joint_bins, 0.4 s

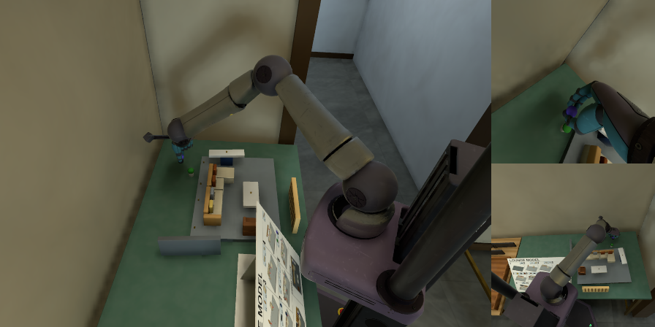R joints 21 67 28 71 95 -46 -78, 706 -131 92, 1 0 -100, 61 -79 1, 16, tips 15 33 123, 23 64 125, 5 64 125, -10 41 56, -22 41 51. Torso joints 794. Base. Camera 112 560 889, 31 -67 -68, -89 -45 4

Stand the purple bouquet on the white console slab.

154 98 124 170 126 136 142 4 128 128 128 128 128 128 128 128 128 128 128 128 128 128 128 128 128 128 128
